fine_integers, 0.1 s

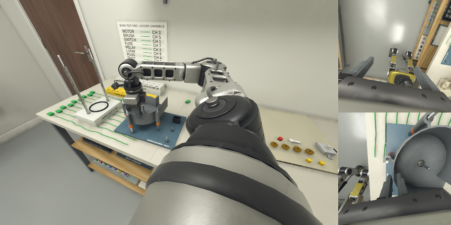R 381 -419 137, 0 0 -100, 34 -94 0, 14. L 300 164 442, 0 0 -100, 0 -100 0, 110. Base. Head -66 38. Camera 75 -79 487, 32 -72 -61, -91 -41 0
38074,-41915,13651,30908,5446,-56,1352,29966,16433,44226,31407,14,0,11000,0,0,0,-11530,6621

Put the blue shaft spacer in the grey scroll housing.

36591,-43011,17651,31062,4500,-57,1353,29946,16436,44231,31407,9,2,11000,-9,0,0,-11519,6618
